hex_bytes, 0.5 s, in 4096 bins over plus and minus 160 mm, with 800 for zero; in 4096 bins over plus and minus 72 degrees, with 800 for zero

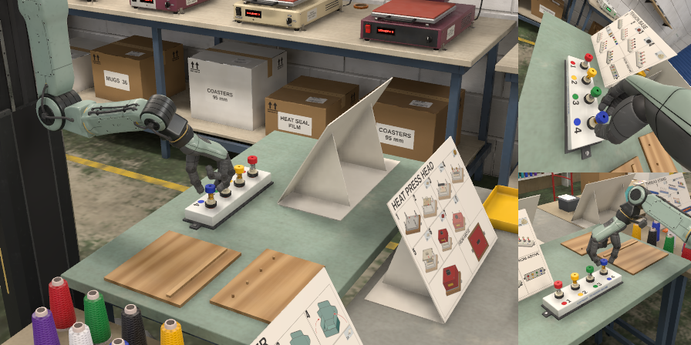R -146 889 1768, 1 100 -1, 92 0 38, 30, tips 19 32 148, 31 81 150, 8 81 149, -14 48 76. Base. Camera 988, -1 43 90, 100 2 0

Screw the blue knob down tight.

7EF8067FB802802307BD080080080080080080080080080080080380D800800800
